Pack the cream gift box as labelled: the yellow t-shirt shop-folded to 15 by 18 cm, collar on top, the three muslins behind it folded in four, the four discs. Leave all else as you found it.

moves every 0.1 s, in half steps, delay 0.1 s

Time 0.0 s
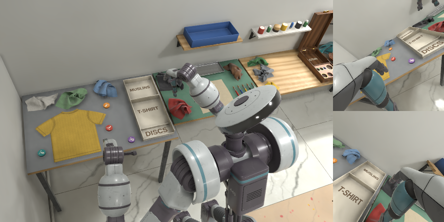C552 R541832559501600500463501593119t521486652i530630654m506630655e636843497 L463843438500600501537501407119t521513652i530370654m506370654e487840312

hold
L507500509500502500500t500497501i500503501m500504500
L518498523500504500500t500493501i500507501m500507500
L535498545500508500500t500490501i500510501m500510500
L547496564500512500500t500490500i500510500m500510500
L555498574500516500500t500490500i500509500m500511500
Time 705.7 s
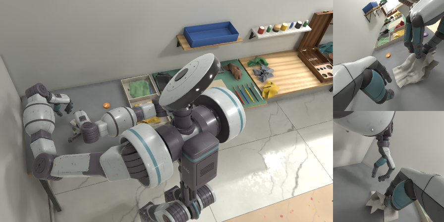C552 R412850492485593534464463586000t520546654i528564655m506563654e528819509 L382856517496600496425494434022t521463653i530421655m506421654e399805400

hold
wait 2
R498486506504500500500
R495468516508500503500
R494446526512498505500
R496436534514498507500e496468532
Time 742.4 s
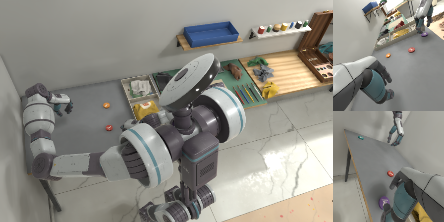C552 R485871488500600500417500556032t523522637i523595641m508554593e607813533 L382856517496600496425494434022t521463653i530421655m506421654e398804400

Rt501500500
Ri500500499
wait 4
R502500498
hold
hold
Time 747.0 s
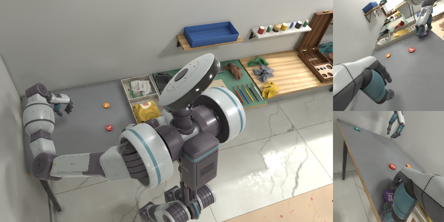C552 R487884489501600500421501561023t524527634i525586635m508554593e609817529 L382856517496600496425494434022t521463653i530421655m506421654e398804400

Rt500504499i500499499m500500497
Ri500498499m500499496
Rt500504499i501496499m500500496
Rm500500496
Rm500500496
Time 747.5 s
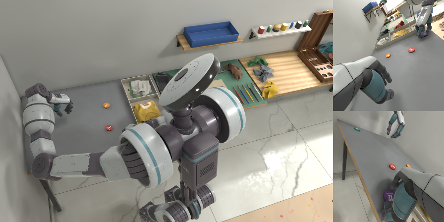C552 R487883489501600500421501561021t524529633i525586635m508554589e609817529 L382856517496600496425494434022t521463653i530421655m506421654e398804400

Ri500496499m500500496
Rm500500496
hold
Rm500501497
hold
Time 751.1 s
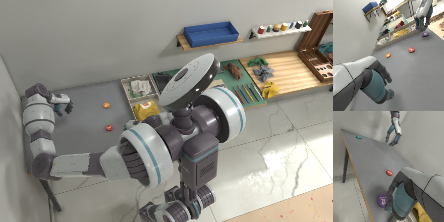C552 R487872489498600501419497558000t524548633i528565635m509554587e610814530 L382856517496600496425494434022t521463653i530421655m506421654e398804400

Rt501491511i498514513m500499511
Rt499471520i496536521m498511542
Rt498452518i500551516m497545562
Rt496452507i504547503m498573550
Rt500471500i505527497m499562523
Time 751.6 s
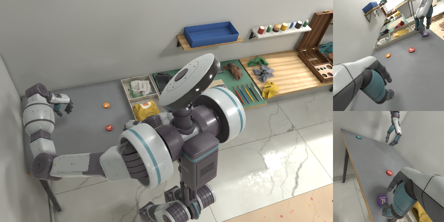C552 R487872489498600501419497558065t523510654i525611657m506580644e610814530 L382856517496600496425494434022t521463653i530421655m506421654e398804400

Rt500486498i503512497m500533503
Rt500493499m500511499
hold
Rm500502500
Rt500505501i500496501m500498500
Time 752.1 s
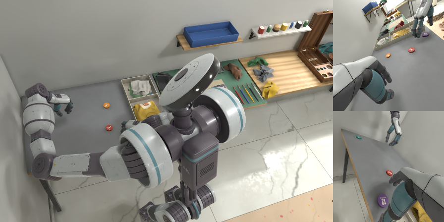C552 R487872489498600501419497558117t522490653i529627654m506629654e610814530 L382856517496600496425494434022t521463653i530421655m506421654e398804400

R500502500t500509501i500493501m500494500
R498504500t500511501i500490501m500491500
Rt500511500i500490500m500490500
R500502498t500511500i500490500m500490500
Rt499511500i500490500m500489500
Rt500510500i501490500m500489500
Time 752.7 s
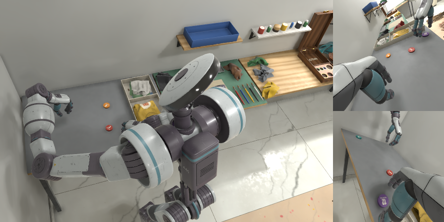C552 R486873488498600501419497558086t522506653i529611655m506614654e610815530 L382856517496600496425494434022t521463653i530421655m506421654e398804400

Rt500511500i501490500m500489500
Rt500511500i500490500m500490500
Rt500509500i500489500m500489500
Rt500502500i500495500m500495500
Rt500502500i500496500m500495500
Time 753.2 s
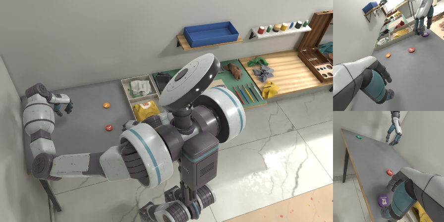C552 R486873488498600501419497558056t521520653i530595655m506597654e610815530 L382856517496600496425494434022t521463653i530421655m506421654e398804400

Rt500498500i500499500m500500501
Rt500506499i500494499m500498499
Rt500501500i500499500m500498500
Rt500504500i500498500
Rt500499500i500502500
hold
Rt500499500
R498502500
R498504498
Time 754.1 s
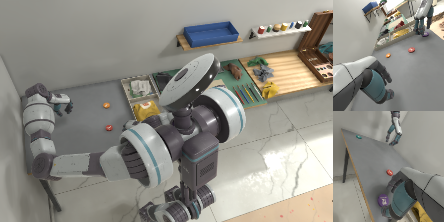C552 R486873488498600501419497558052t522521653i530594654m506595654e610815530 L382856517496600496425494434022t521463653i530421655m506421654e398804400

R496510496
R496516494
R496520494
R498522496e496506496
R498522498e496504498
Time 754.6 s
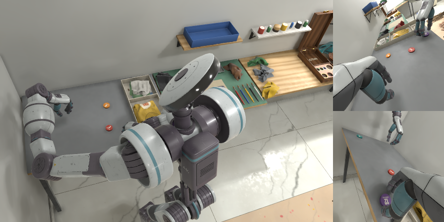C552 R486876487498600501419497558052t522522653i530594654m506595654e609817529 L382856517496600496425494434022t521463653i530421655m506421654e398804400

R500518500e498504498
R500512500e500504496
Re502502498
hold
hold
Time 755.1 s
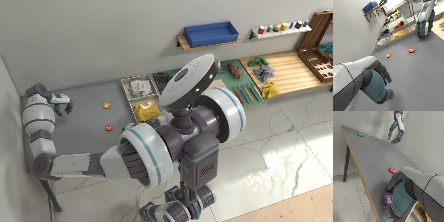C552 R485879487498600501419498558052t521522653i530594654m506595654e608817529 L382856517495600496425494434022t521463653i530421655m506421654e398804400

Rt500502500i500498500m500497500
Rt500504500i500496500m500495500
Ri500496500m500495500
Rt500504500i500496500m500495500
Rt500504500i500496500m500495500
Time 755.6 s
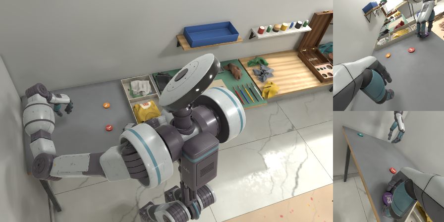C552 R486879487498600501418498558046t521523653i530589654m506589654e608817529 L382856517495600496425494434022t521463653i530421655m506421654e398804400

Ri500496500m500495500
Rt500505500i500496500m500495500
Ri500496500m500495500
Rt501506500i500496500m500495500
R500506504504502502500i500496500m500495500
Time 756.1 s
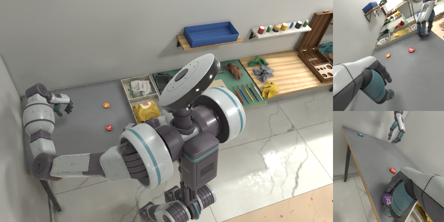C552 R486879486498600501418498558039t521524653i530584654m506582655e608817529 L382856517495600496425494434022t521463653i530421655m506421654e398804400

Rt500501500i500496500m500501500
Ri500496500m500501499
Ri500499500
Rt500507499m500497499
hold
Rm500497500
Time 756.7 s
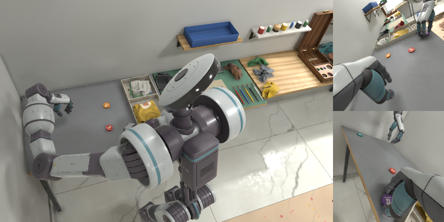C552 R486879487498600502419497558036t521524653i530580654m506580654e608817528 L382856517495600496425494434022t521463653i530421655m506421654e398804400

Ri500499499
hold
hold
Ri500499500
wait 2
R500504502
R500500502
R500496502
R500492502
R500488502
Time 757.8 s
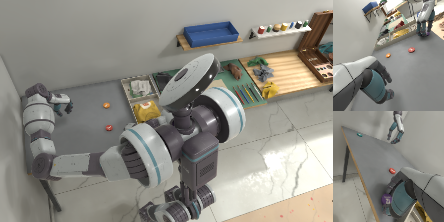C552 R485878487498600502419497559031t521528653i530580654m506579654e609817529 L382856517496600496425494434022t521463653i530421655m506421654e398804400

R500486500i500498500m500498500
R500484500t500502500
R500484500
R500488500t500501501m500498500
Rt500504501i500497501m500495500
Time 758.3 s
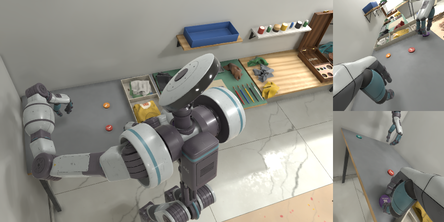C552 R485874487497600502419497559026t521531653i530578654m506577654e608817529 L382856517495600496425494434022t521463653i530421655m506421654e398804400

Rt500505500
Rt500506500i500495500m500495500
Rt500506500i500493500m500495500
Ri500494500m500495500
R500500500t500505500i500494500m500495500 L500500500
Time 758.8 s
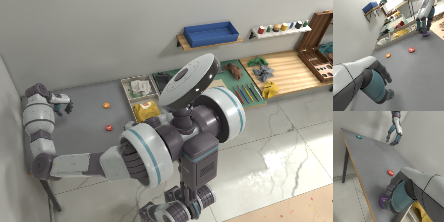C552 R485874487497600502419497559010t522539653i530570655m506569655e608817529 L382856517496600496425494434022t521463653i530421655m506421654e398804400

Rt500505500i500494499m500495500
Rt500505500m500497500
Rt500505500
Rt500502500i500502501m500499499
Rt499488503i499519505m501494493
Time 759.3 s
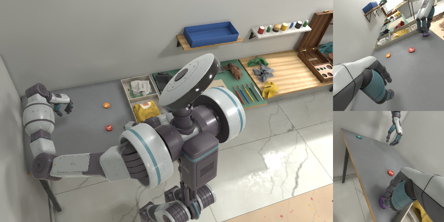C552 R485874487497600502419497559000t522545653i530565655m506564654e608817529 L382856517496600496425494434022t521463653i530421655m506421654e398804400

Rt499466503i497541504m502484470
Rt500457501i494547500m502488451
Rt501459497i494541495m502497454
Rt501472496i495526494
Rt500484496
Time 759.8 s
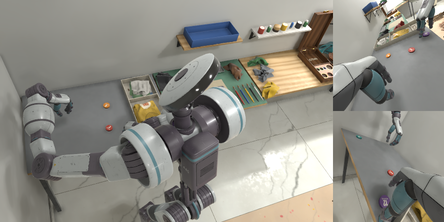C552 R485874487497600502419497559074t522493654i523624655m509552598e608817529 L382856517496600496425494434022t521463653i530421655m506421654e398804400

Rm500502496
Rm500502496
R500504500500504500500t500505501i500497501
R502510500498510500500t500509502i499493502
R502516500498516500500t500512501i499490502
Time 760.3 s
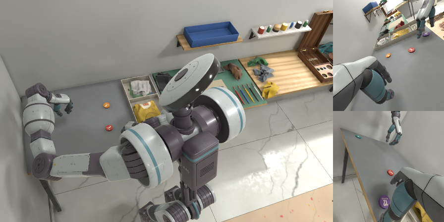C552 R486875487498600502421497561078t522492653i522626654m509554593e608818528 L382856517496600496425494434022t521463653i530421655m506421654e398804400

R500516500500520500500t500511500i500490501
R500512500500516500500t500510500i500490500
Rt500510500i500491500
Rt500510499i500490499
Rt500510495i500490497
